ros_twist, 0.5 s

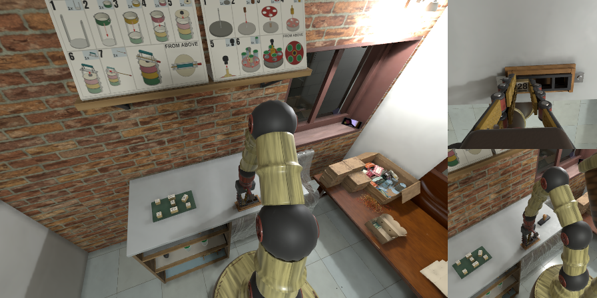R 420 -234 49, 0 0 -100, -25 -97 0, 23. Camera 46 143 952, 60 -40 -69, -55 -83 0

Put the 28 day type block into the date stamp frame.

twist: {linear: {x: 0.000, y: 0.000, z: 0.000}, angular: {x: -0.01, y: -0.01, z: 0.00}}
gripper: {position: 0.033}
